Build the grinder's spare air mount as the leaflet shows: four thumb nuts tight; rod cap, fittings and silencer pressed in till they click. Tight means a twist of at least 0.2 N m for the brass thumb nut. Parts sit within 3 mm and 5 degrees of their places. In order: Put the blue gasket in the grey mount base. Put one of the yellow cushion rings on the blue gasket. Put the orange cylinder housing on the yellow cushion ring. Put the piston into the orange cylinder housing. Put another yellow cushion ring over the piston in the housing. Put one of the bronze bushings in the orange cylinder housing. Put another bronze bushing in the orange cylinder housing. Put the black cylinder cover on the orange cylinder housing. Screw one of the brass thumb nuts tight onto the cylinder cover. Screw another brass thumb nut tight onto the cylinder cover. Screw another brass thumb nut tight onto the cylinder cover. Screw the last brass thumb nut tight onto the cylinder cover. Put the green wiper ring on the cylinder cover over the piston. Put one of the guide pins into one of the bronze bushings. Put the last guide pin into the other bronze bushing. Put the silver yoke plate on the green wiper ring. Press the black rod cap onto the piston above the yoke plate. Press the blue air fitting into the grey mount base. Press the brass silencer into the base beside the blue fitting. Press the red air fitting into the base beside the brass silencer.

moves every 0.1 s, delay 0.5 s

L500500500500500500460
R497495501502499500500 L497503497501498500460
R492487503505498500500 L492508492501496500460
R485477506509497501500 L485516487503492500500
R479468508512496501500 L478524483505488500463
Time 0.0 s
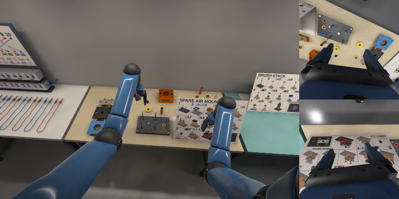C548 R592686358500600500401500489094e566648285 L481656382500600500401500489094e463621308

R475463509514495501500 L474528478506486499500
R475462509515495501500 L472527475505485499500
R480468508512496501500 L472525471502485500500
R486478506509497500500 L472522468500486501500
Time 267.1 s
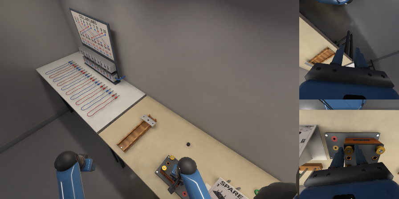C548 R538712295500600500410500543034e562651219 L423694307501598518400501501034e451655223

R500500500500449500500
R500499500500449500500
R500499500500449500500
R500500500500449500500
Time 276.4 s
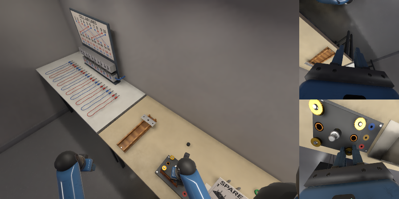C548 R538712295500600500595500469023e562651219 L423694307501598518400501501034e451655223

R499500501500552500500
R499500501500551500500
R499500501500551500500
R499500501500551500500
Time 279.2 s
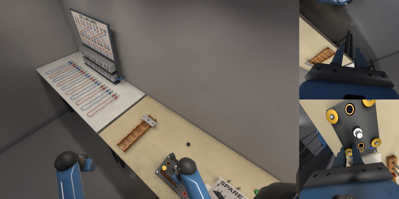C548 R538712295499600500583501556022e562651219 L424694307501598518400501501034e451655224

R500500500500491500500
R500500500500481500500
R500499500500467500500
R500499500500454500500
R500500500500449500500
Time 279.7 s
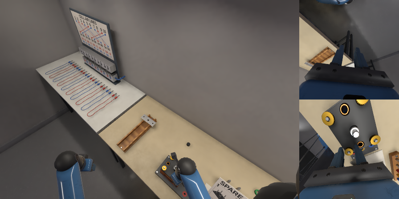C548 R538712295500600500586500551034e562651219 L423694307501598518400501501034e451655223

R500500500500448500500
R500500500500448500500
R500500500500448500500
R500500500500448500500
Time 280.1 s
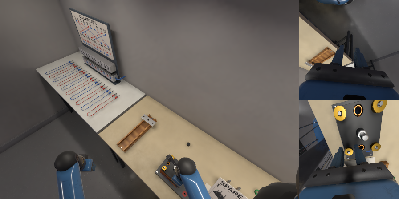C548 R538712295500600500560500580034e562651219 L423694307501598518400501501034e451655223

R500500500499448500500
R500500500499448500500
R500500500500448500500
R500499500500448500500
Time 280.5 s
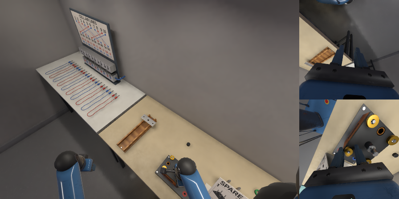C548 R538712295500600500484500599034e562651219 L423694307501598518400501501034e451655223

R500499500500448500500
R500500500500448500500
R500500500500448500500
R500500500500448500500
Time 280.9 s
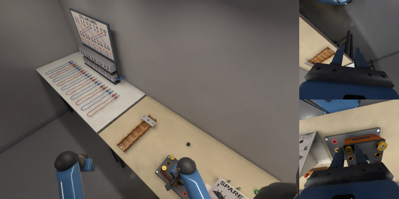C548 R538712295500600500418500558034e562651219 L423694307501598518400501501034e451655223

R500500500500448500500
R500500500500448500500
R500500500500448500500
R500499500500448500500
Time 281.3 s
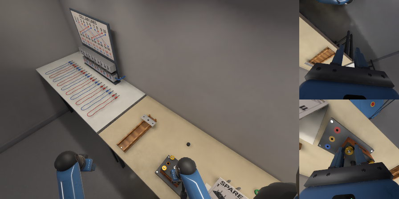C548 R538712295500600500402500482034e562651219 L423694307501598518400501501034e451655223

R500499500500447500500
R500500500500448500500
R500500500500451500483
R500500500500463500500
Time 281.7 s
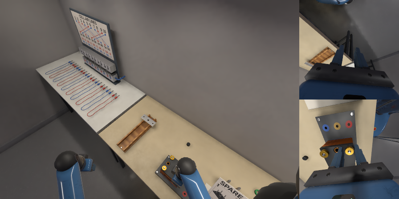C548 R538712295500600500445500417034e562651219 L423694307501598518400501501034e451655223

R500500500500478500500
R501500500500497500500
R500499500501513500500
R500499501501523500500
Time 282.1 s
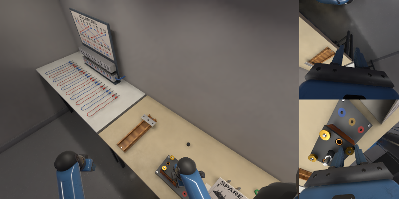C548 R538712295500600500521500402034e562651219 L423694307501598518400501501034e451655223

R500499501500526500500
R500499501500523500492
R500499501500518500500
R500499501500510500500
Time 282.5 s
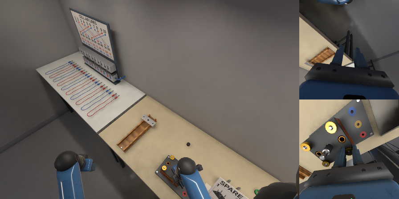C548 R538712295500600500542500409023e562651219 L423694307501598518400501501034e451655224

hold
R500499501500501500500
hold
R500499501500504500500
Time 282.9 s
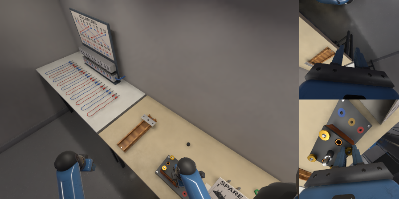C548 R538712295500600500509500400022e562651219 L423694307501598518400501501034e451655224

R500499501500522500500
R500499501500542500500
R500499501500551500500
R500499501500553500500
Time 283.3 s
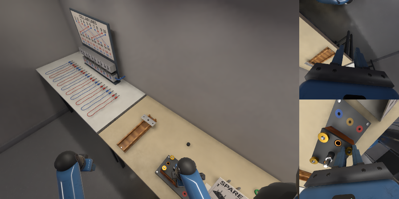C548 R538712295500600500503500400022e562651219 L423694307501598518400501501034e451655224

R500499501500553500500
R500499502500553500500
R500499502500553500500
R500499502500553500500
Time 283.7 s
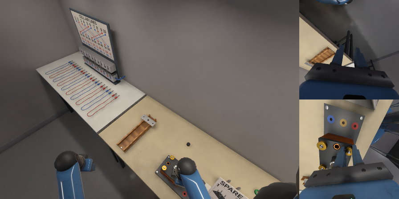C548 R538712295500600500461500408022e562651219 L423694307501598518400501501034e451655224

R500499502500554500500
R500500500500489500490
R500500499500465500490
R500500498500481500490
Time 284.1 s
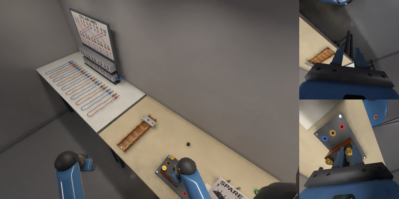C548 R538713295500600499407500463022e562651219 L423694307501598518400501501034e451655224

R500500499500498500490
hold
R500500499500505500500
R500500499500522500500
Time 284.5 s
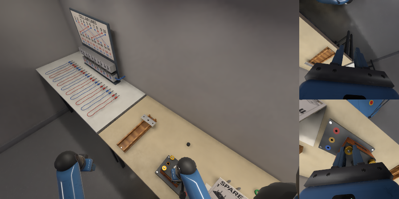C548 R538712295500600500401500488024e562651219 L423694306501598518400501501034e451655223

R500500499500536500500
R500500499500527500500
hold
hold
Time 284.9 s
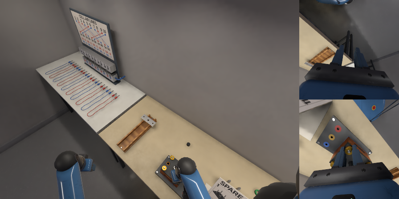C548 R538712295500600500402500481022e562651219 L423694307501598518400501501034e451655223

R500500500500501500514
R500500500500501500510
hold
hold
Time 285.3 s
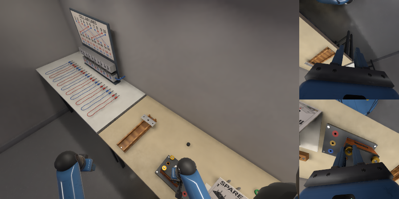C548 R538713295500600500401500516024e562651219 L423694307501598518400501501034e451655223

hold
hold
R500490500
R501480501500500500520
R508475504500501498500
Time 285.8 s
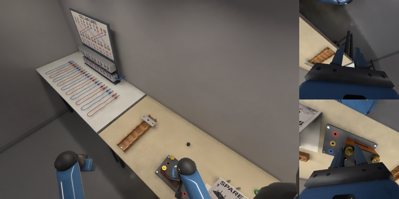C548 R538713295500600500401500517034e562651219 L423694307501598518400501501034e451655223

R518473507500501496500
R530473512501502494500
R539474515501504492500
R545476516501504492500
R547478517502504492500
